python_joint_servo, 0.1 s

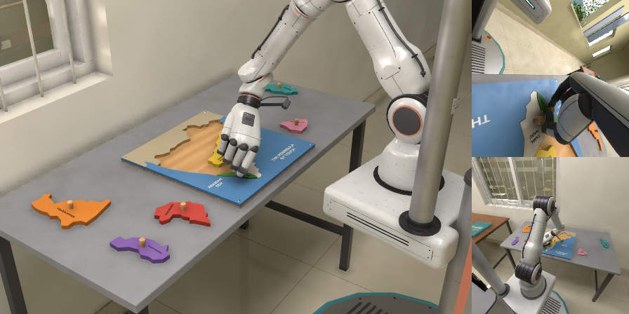R joints -4 32 112 -113 -75 30, 495 176 22, 20 26 -94, -73 68 4, 1, tips 24 50 154, 26 80 156, 9 64 89, -14 60 80, -31 59 72. Torso joints 470. Base. Camera -514 1162 870, 62 -61 -49, -70 -71 -1
arm.servo_j([-0.063, 0.564, 1.946, -1.980, -1.306, 0.530])
arm.gripper.move(0.001)
arm.move_thumb(0.024, 0.050, 0.154)
arm.move_index(0.026, 0.080, 0.156)
arm.move_middle(0.009, 0.064, 0.089)
arm.move_ring(-0.014, 0.060, 0.080)
arm.move_little(-0.031, 0.059, 0.072)
torso.move(0.470)
base.move(0.000, 0.000, 0.000)

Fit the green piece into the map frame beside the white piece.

arm.gripper.move(0.000)
arm.move_thumb(0.025, 0.051, 0.153)
arm.move_index(0.027, 0.078, 0.156)
